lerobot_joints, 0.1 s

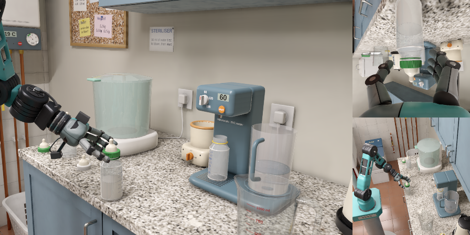R joints -47 27 141 57 6 -11, 412 53 1025, 62 -55 -55, 66 75 -1, 70, tips 0 -45 122, 19 41 124, 0 40 123, -19 40 124. Camera -37 -609 1301, 71 67 -22, 69 -72 4
{"j1.pos": -47.4, "j2.pos": 27.0, "j3.pos": 141.2, "j4.pos": 56.8, "j5.pos": 5.6, "j6.pos": -11.3, "grip.pos": 66, "thumb_x.pos": 0.0, "thumb_y.pos": -44.7, "thumb_z.pos": 122.2, "index_x.pos": 19.3, "index_y.pos": 40.8, "index_z.pos": 123.8, "middle_x.pos": 0.0, "middle_y.pos": 40.0, "middle_z.pos": 123.5, "ring_x.pos": -19.3, "ring_y.pos": 40.2, "ring_z.pos": 123.5}

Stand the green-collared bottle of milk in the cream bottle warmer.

{"j1.pos": -46.8, "j2.pos": 27.3, "j3.pos": 141.3, "j4.pos": 56.6, "j5.pos": 4.7, "j6.pos": -11.2, "grip.pos": 51, "thumb_x.pos": 0.0, "thumb_y.pos": -38.7, "thumb_z.pos": 122.2, "index_x.pos": 19.3, "index_y.pos": 30.8, "index_z.pos": 123.8, "middle_x.pos": 0.0, "middle_y.pos": 29.0, "middle_z.pos": 123.5, "ring_x.pos": -19.3, "ring_y.pos": 29.1, "ring_z.pos": 123.5}
